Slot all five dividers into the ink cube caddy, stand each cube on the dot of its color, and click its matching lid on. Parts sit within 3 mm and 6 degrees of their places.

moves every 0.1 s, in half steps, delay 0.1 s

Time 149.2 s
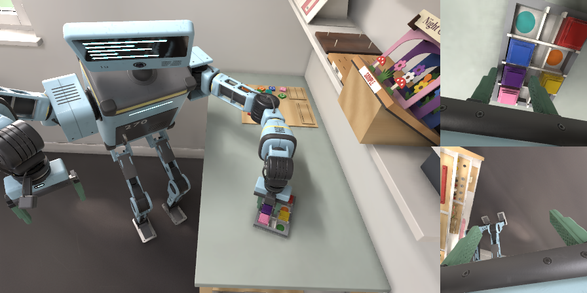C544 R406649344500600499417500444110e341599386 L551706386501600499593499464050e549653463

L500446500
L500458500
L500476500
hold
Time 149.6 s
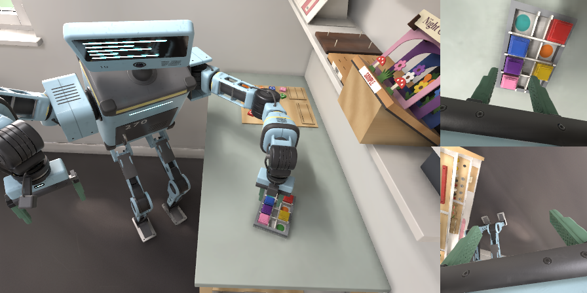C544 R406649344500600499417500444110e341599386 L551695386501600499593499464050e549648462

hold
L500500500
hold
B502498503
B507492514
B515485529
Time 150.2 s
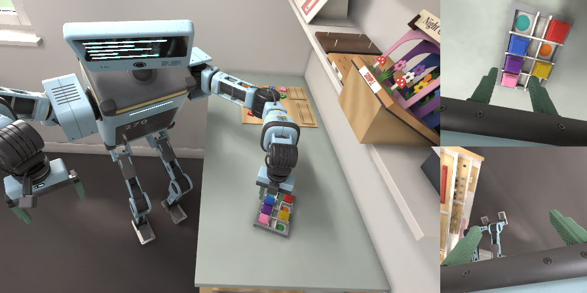C544 R407649344500600499417499444110e342599386 L551694386501600499593499464050e549647462

B523478543
B529473552
B531471558
B530472557
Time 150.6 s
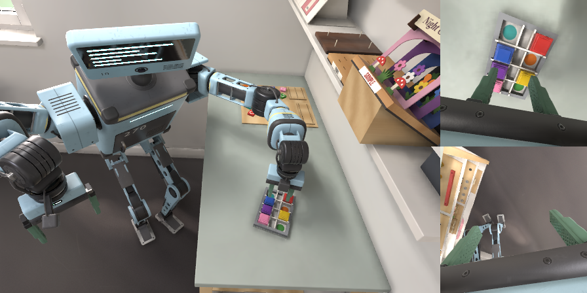C544 R422649331500600499424499435110e353599365 L561694390501600499597499475050e550647465

B528474551
B522479542
B515485529
B507493513
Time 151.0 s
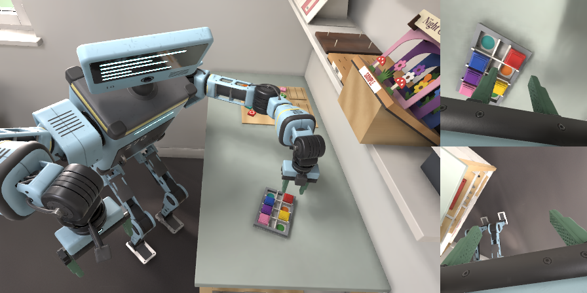C544 R446649317500600499436500424110e372599340 L574694396501600500600499491050e550647470

hold
hold
hold
hold
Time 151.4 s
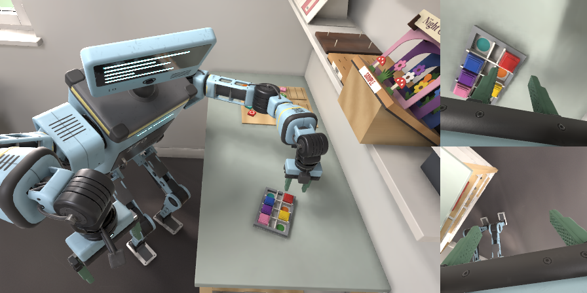C544 R449649316500600499437499422110e375599336 L575694398501600500600499493050e550647470

hold
hold
hold
L499492524500492500500
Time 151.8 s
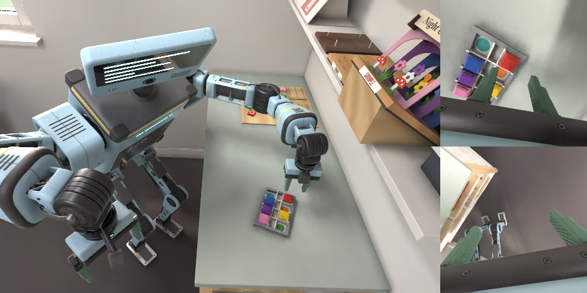C544 R449649316500600499437500422110e374599336 L575694398501600500600499493050e550647470

L498484553500484500500
L497484581500476500500
L495490599500470500500
L495494610500468500500
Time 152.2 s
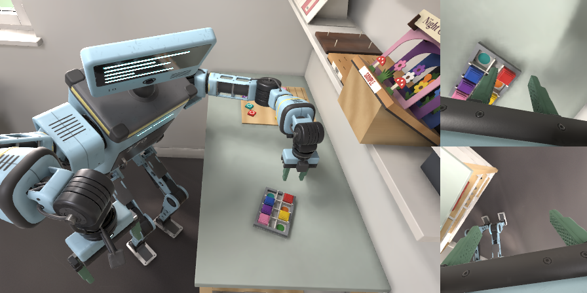C544 R449649315500600499437500422110e374599336 L574691411502600500600498507050e553647481

L495496610501468502500
L494498611501466502500
L494500611501466502500
L494502611501466502500
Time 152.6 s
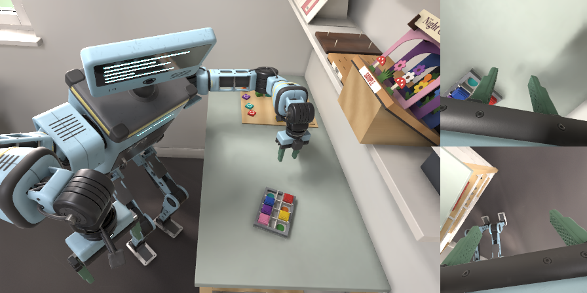C544 R449649315500600499437500422110e374599336 L573690435502600500595498532050e555648506

L494502611501468502500
L495502610500468500500
L495502610500466500500
L494502611501466502500
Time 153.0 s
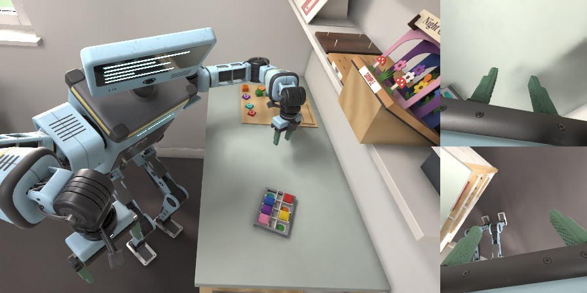C544 R449649315500600499437500422110e374599336 L571691460502600499584499555050e549649529

L493504609501468502500
L495504608501468502500
L495504608500468500500
L494504611500466500500
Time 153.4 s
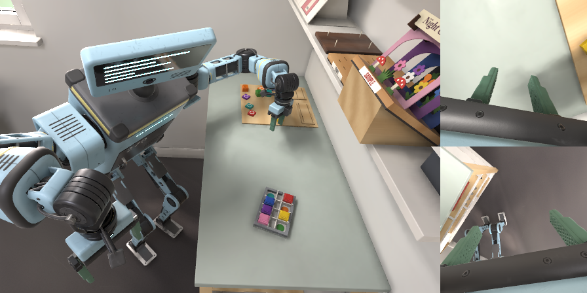C544 R449649315500600499437500422110e374599336 L569691484501600500567500574050e538649549

L494504611501466502500
L495506608501468502500e428496562
L495506608500468500500e426502556
L493506609500468500500
